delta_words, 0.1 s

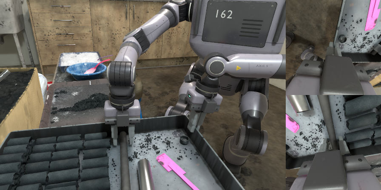R -48 374 457, 0 100 1, -99 1 -12, 36. L 173 358 505, -15 99 -3, -97 -15 -21, 5. Camera 402, 1 44 90, 100 -3 0

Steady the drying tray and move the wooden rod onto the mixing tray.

R down 1 L right 0 tipaway 0 close 5
